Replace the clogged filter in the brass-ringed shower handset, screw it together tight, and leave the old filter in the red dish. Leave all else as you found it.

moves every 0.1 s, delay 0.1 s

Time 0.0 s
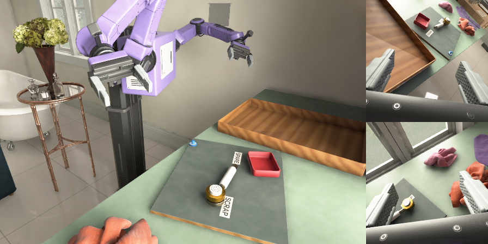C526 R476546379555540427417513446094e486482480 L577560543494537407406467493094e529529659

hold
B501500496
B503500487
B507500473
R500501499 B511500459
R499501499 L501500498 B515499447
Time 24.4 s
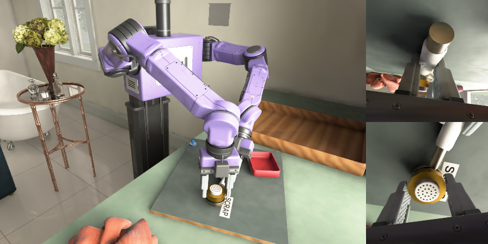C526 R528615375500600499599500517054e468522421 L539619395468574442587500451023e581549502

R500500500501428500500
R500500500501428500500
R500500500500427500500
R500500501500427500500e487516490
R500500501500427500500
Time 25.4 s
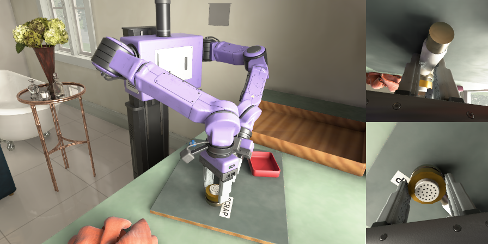C526 R528614375500600500439500579054e458533414 L539619395467574442587500451023e581549502

R500501501501427500500
R500501501501427500500
R500501501501427500500e494516496
R500501501500427500500
R500501501500427500500
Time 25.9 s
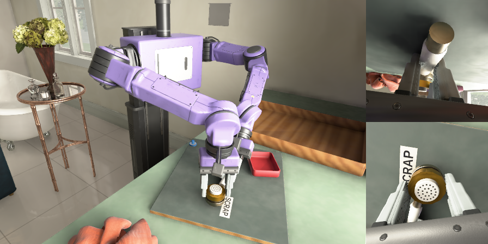C526 R528614375500600500401500488054e455538412 L539619395467574442587500451023e581549502

R500501500500427500500
R500501501500427500500e496513498
R500501500500427500500
R500501500500431500500e497516498
R500501500500450500500
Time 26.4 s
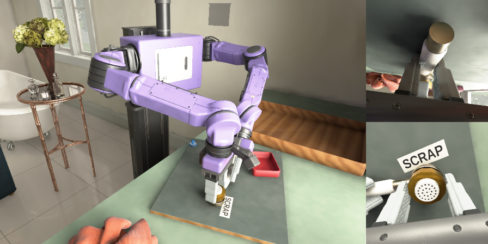C526 R528614375500600500459500409054e454543411 L539619395467574442587500451023e581549502

hold
R500501500500490500500
hold
hold
hold
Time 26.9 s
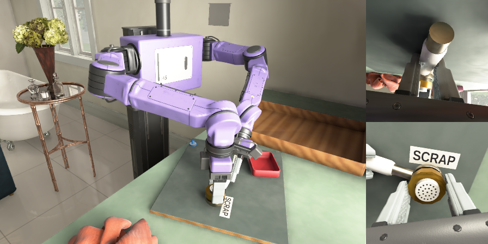C526 R528614375500600500502500400054e453546411 L539619395467574442587500451023e580549502

R500501501500500500513
hold
hold
hold
R500500500500512500500
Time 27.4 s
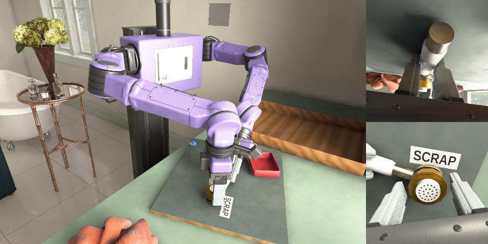C526 R528615376500600500502500400067e453546411 L539619395467574442587500451023e581549502

R500500500500534500500
R500500500500556500500
R500499500500568500500e503489501
R500499500500572500500
R500499500500573500500
